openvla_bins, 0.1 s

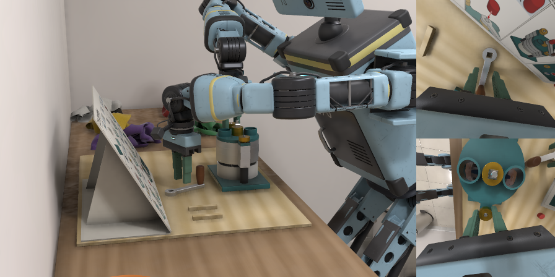R 65 -42 1700, 1 97 25, -85 14 -51, 27. L -67 99 1560, 1 97 25, -58 -20 79, 31. Base. Camera 536, -1 -97 -25

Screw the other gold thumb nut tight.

128 128 128 128 128 128 90 128 128 128 128 128 128 72 128 128 128
